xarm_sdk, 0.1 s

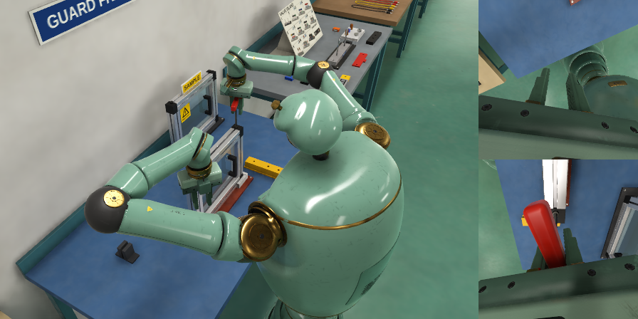R 575 -212 360, 1 -1 -100, 86 51 0, 18. L 299 189 370, 0 0 -100, -37 -93 0, 28. Base. Camera -330 645 1201, 54 -52 -66, -70 -72 -1
right.set_servo_cartesian([574.6, -211.7, 360.2, 179.9, 0.4, 120.6])
right.set_gripper_position(140)
left.set_servo_cartesian([299.3, 188.7, 369.5, -179.9, 0.1, -21.8])
left.set_gripper_position(214)
base.move(0.0, 0.0, 0.0)

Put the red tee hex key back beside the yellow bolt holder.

right.set_servo_cartesian([575.1, -211.7, 359.7, 179.9, 0.4, 123.6])
right.set_gripper_position(0)
left.set_servo_cartesian([299.4, 188.3, 369.6, -179.9, 0.1, -21.8])
base.move(0.0, 0.2, 0.0)
